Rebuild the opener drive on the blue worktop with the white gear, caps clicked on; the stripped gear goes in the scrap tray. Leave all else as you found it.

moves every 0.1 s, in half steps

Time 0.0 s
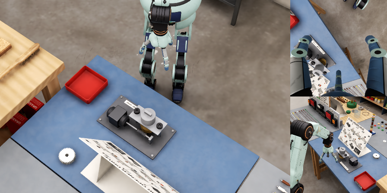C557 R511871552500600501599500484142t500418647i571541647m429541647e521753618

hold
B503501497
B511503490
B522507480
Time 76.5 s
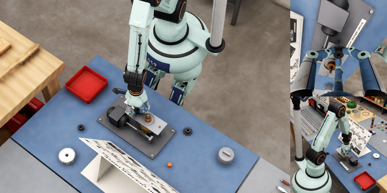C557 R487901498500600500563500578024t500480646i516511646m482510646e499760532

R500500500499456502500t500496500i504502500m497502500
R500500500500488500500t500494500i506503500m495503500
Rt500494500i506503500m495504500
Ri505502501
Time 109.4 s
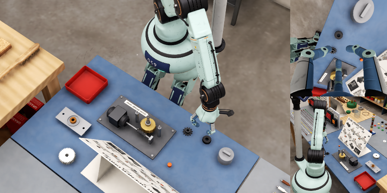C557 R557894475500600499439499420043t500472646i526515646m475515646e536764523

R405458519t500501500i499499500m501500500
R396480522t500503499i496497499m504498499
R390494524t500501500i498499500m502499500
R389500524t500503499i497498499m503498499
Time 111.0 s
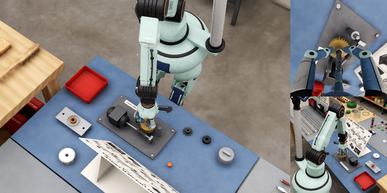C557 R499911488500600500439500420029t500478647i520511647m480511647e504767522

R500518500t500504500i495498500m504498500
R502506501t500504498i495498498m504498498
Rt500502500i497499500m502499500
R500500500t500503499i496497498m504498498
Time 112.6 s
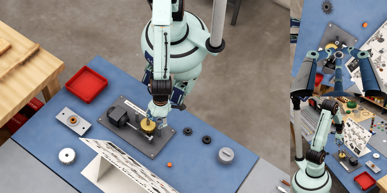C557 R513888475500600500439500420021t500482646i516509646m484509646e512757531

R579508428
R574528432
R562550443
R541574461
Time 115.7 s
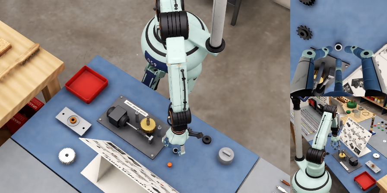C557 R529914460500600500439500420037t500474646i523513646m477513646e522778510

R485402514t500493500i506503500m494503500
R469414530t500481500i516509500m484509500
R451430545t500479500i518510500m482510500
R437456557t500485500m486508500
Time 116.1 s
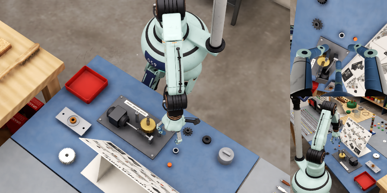C557 R523893466500600499439499420065t500458647i534520647m466520647e518764523

R430478565
R426492568
R426498568
R432508564
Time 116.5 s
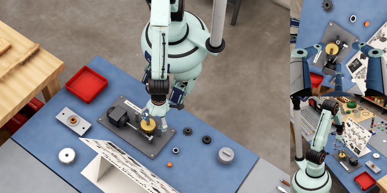C557 R508890481501600499439500420079t500452646i541524646m459524646e511757532

R442520552
R464542530
R485560512
R499568502
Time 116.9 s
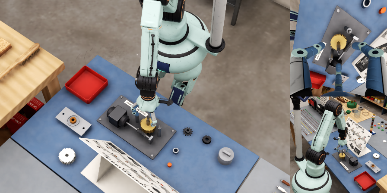C557 R499896488501600500439500420079t500452646i541524646m459524646e506760530

R502568501
R500564500
R500556500t500506500i495497500m505497500
R500544500t500502500i498499500m502499500
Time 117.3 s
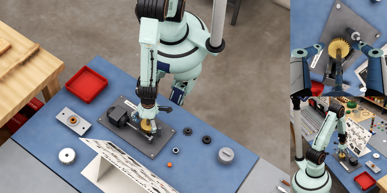C557 R499912488500600500439500420078t500453647i541523646m459523646e503769520

R500532500t500506499i492495499m508495499
R500518500t500505500i496498500m504498500
Ri496498500m504498500
Rt500504501i501501501m499501501
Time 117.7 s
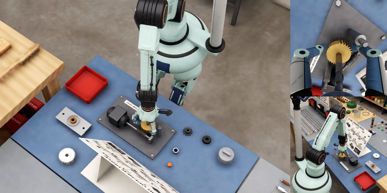C557 R499916488500600500439500420068t500458646i536521646m464521646e503772517

Rt500503499i494497499m506497499
R500498500t500508498i487492497m513492497
R500480500t500512497i481489495m519489495
R500460500
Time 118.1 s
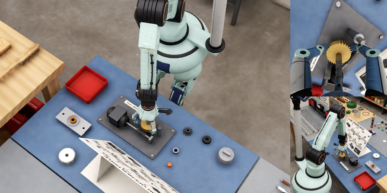C557 R499913488500600500439500420065t500460646i535520646m465520646e503771518

R500444500t500512497
R500434500i483491495
R500430500m517491495
R500430500
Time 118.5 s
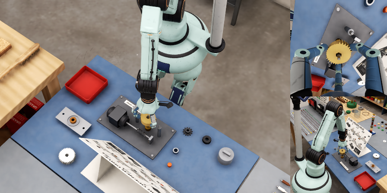C557 R499901488500600500439500420065t500460646i535520646m465520646e505761528

R500432500
R494436504
R470454521
R442472542
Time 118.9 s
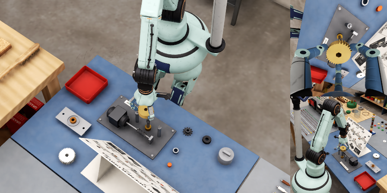C557 R495888492500600500439500420065t500460646i535520646m465520646e506754538

R422488556
R416496562
R412500565501500503500
R410500567
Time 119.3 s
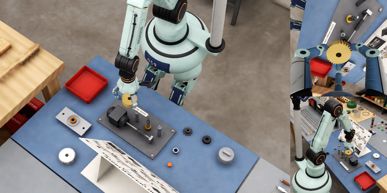C557 R480887503501600499439500420065t500460646i535520646m465520646e501751546

R409502569
R410502567i482492495m518492495
R410500567501498503500
R412500565
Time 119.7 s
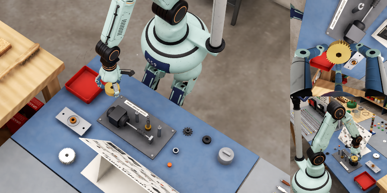C557 R461887518501600499440500420064t500460646i535520646m465520646e493751552

R410500567
R410502567
R409502569
R410504567
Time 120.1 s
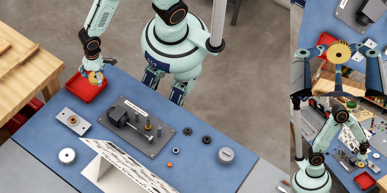C557 R439887534501600499440499420064t500460646i535520646m465520646e485753556

R412516565
R421536560
R442562542
R466582525
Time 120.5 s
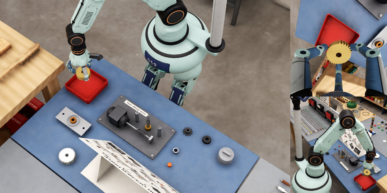C557 R425896545501600499440500420064t500460646i535520646m465520646e472760558

R485576512
R495554503501498503500
R500526500
R502510501
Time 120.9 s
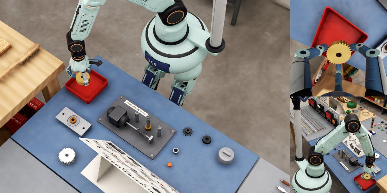C557 R424906546500600500441500419064t500460646i535520646m465520646e464767556

hold
hold
hold
R502516494
R503532492500498500500
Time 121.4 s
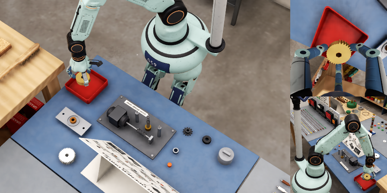C557 R424907545500600500441500419064t500460646i535520646m465520646e463768555

R502544494
R501550498
R502544501
R502532501
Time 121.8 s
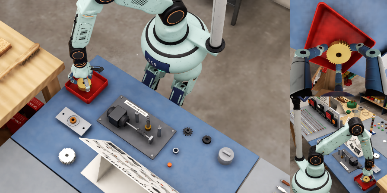C557 R425917544500600500442500419064t500460646i535520646m465520646e457775553

R500524500
R500520500
R500512500
hold
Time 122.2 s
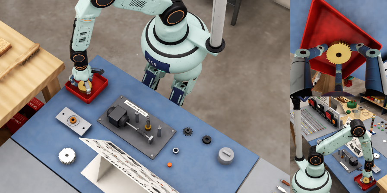C557 R425922544500600500442500419064t500460646i535520646m465520646e455778552

hold
Rt500509499i486494497m514494497
Rt500503499i495498499m505498499
Rt500499500i501500500m499500500
Rt500497500i503502500m497502500
Rt500495500i504502500m496502500
hold
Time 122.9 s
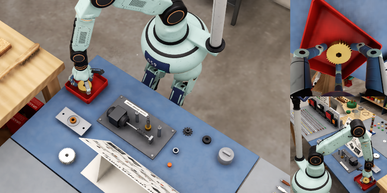C557 R425922544500600500442500419071t500457646i538521646m462522646e455778552

hold
Rm499501500
R500498500t500499500i501501500
hold
R500496500
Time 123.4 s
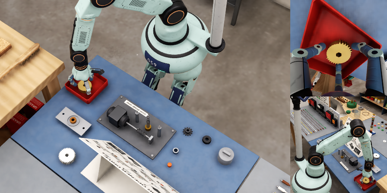C557 R425921544500600500442500419076t500454646i540523646m460523646e455778552

R500486500
R500474500
R500460500
R500448500
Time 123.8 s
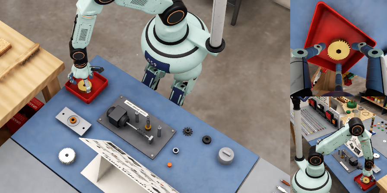C557 R425917544500600500442499419076t500454646i540523646m460523646e458774553

R500430500
R500412500
R499400497501498498500
R498404487501496498500t500497500i503501500m497502500
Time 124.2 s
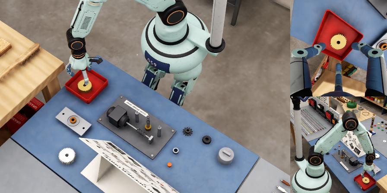C557 R425901544500600499442499419076t500454646i540523646m460523646e469762557

R493434451500484500500
R487468413500472500500i502501500
R484490391501466498500
R485500389501466498500
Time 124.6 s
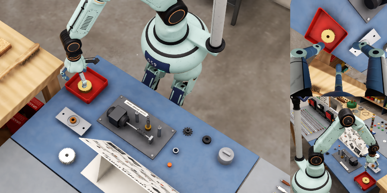C557 R423888532500600500454500411081t500451646i542524646m458525646e474761553

R486500390500466500500
R486500390499466502500
R486500390497466501500
R484502391498466499500
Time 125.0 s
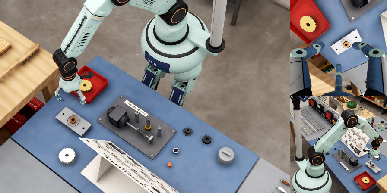C557 R419888505500600501482500402082t500451646i542524646m457525646e472768542

R484502391498464499500
R485500389498464499500
R486500390497466501500
R486504390499466502500
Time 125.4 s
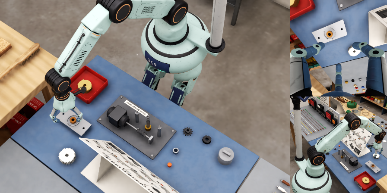C557 R416888484501600501505501400082t500451646i542524646m457525646e469780531

R486512392499466502500
R486526398497468501500
R488552416498472499500
R491578434498478499500
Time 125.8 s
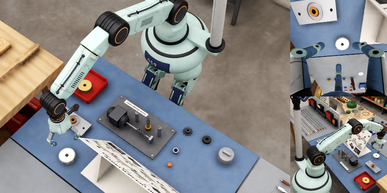C557 R412894459501600501532501405082t500451646i542524646m457525646e466799519

R493594459497488501500
R496594482
R497576495497498501500
R498550499
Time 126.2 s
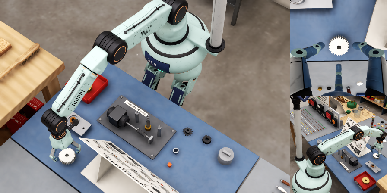C557 R411911454501600501537500407082t500451646i542524646m457525646e464817514

R499528502
hold
hold
hold
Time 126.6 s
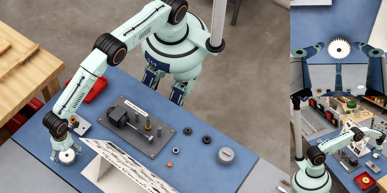C557 R411916454500600500538500407082t500451646i542524646m457525646e463819514

hold
R500514500500502500500
R501528498t500506500i495497500m505497500
R501532498500502500500t500502500i498499500m501499500
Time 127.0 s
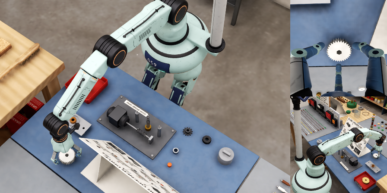C557 R411920454500600500537500407078t500453646i540523646m459524646e463821514

R501526498t500505500i493496500m507496500
R503518499t500504500i496498500m504498500
Rt500505500i496498500m504498500
R500500500t500505500i496498500m504498500
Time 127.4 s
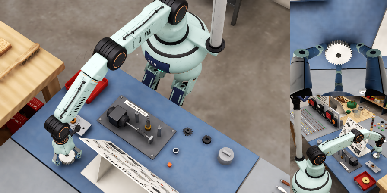C557 R412923453500600500536500407068t500458646i536521646m463521647e463824513

Rt500504500i496498500m504498500
Ri495497499m505497499
Rt500508498i489493497m512493497
R498496499t500513497i482490495m518489495
R500478500
R500454500
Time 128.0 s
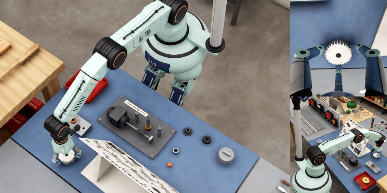C557 R411922453500600500536500407065t500460646i534519646m464520646e463823513

R500428500
R500410500
R503398503502502501500
R507400511502504501500
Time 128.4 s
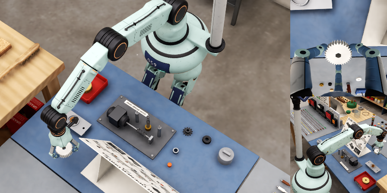C557 R412903454500600500536500407065t500460646i534519646m464520646e465810515

R521408526500510500500
R537424546501516498500
R552450566501522498500
R563476576501526498500
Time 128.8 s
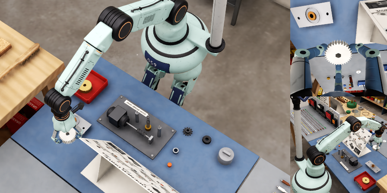C557 R419887463500600499525500403064t500460646i534519646m464520646e471787522

R572492575501528498500
R579496567503530499500
R587498555503532499500
R595500543501534498500
